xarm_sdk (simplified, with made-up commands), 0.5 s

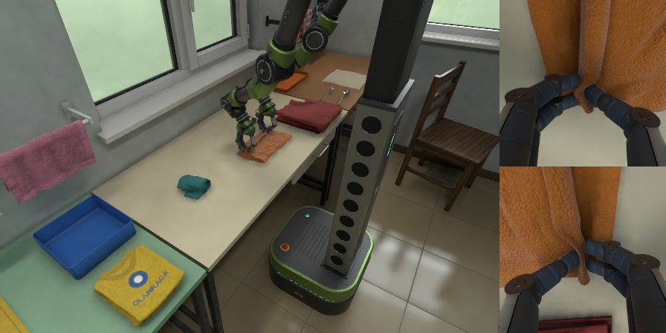R 408 -87 178, 1 0 -100, 100 0 1, 3, tips 0 -10 143, 12 10 145, -12 11 145. L 396 107 178, 0 0 -100, -100 1 0, 2, tips 0 9 143, 12 -10 145, -12 -9 144. Base. Camera -282 1031 979, 46 -64 -62, -82 -57 -3
right.set_servo_cartesian([407.7, -87.4, 177.6, 179.2, -0.1, 89.8])
right.set_gripper_position(21)
right.move_thumb(0.0, -9.8, 143.3)
right.move_index(11.5, 9.9, 144.9)
right.move_middle(-11.5, 10.8, 144.9)
left.set_servo_cartesian([396.4, 107.4, 177.6, 180.0, 0.0, -90.4])
left.set_gripper_position(13)
left.move_thumb(0.0, 9.2, 143.2)
left.move_index(11.5, -10.5, 145.0)
left.move_middle(-11.5, -9.3, 144.5)
base.move(0.0, 0.0, 0.0)

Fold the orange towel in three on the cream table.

right.set_servo_cartesian([410.4, -87.4, 178.5, 176.9, -0.3, 89.8])
right.set_gripper_position(0)
right.move_thumb(0.0, 1.6, 137.9)
right.move_index(11.5, 0.9, 141.4)
right.move_middle(-11.5, 1.7, 141.4)
left.set_servo_cartesian([399.3, 107.0, 177.9, 182.6, 0.1, -90.4])
left.set_gripper_position(0)
left.move_thumb(0.0, 1.2, 139.3)
left.move_index(11.5, -3.5, 142.0)
left.move_middle(-11.5, -3.8, 142.5)
